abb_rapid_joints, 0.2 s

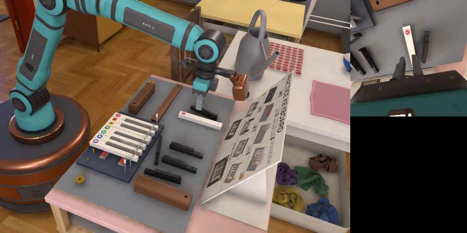R joints -6 23 77 0 80 -1, 880 84 96, 0 -1 -100, -13 99 -1, 18. Camera 1153 -713 731, -32 70 -64, 88 47 8
MoveAbsJ [-5.9,22.8,76.8,-0.3,80.3,-1.2], vmax, fine, tool0;
g_MoveTo 18.3;

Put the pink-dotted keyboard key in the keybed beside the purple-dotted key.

MoveAbsJ [-6.6,23.6,76.9,0.0,79.1,-0.6], vmax, fine, tool0;
